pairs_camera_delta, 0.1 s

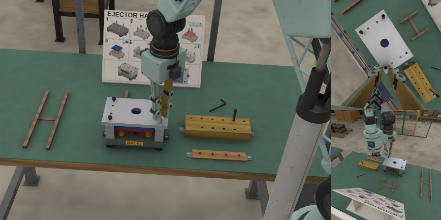R -16 9 1441, -5 78 62, 69 -42 59, 22. Base. Camera 1069, 5 -78 -63

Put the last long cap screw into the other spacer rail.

position x=+16 y=-13 z=-1 rotation rx=+0.1 ry=-0.6 rz=-0.5 | base forward=+0 left=+0 turn_left=+0.0
